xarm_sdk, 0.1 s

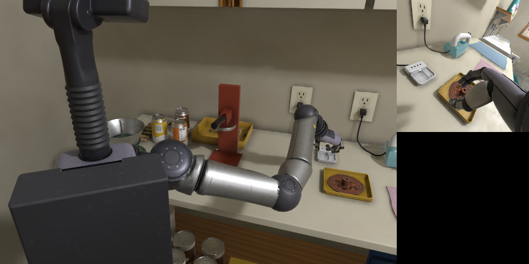R 226 -730 129, 39 -18 -90, -43 -90 0, 37, tips 13 15 105, 20 64 105, 6 64 105, -9 34 56. Base. Camera -572 -48 671, 86 -25 -44, -28 -96 -2
arm.set_servo_cartesian([226.1, -729.6, 128.5, -179.8, -25.2, -25.3])
arm.set_gripper_position(386)
arm.move_thumb(12.7, 14.5, 104.8)
arm.move_index(19.5, 63.5, 104.9)
arm.move_middle(5.6, 63.8, 105.1)
arm.move_ring(-8.8, 33.8, 55.8)
base.move(0.0, 0.0, 0.0)

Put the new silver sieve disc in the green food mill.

arm.set_servo_cartesian([271.8, -682.1, 176.7, -179.7, -25.2, -21.8])
arm.move_thumb(12.8, 13.7, 104.8)
arm.move_middle(5.6, 63.9, 105.0)
arm.move_ring(-8.8, 33.8, 55.9)
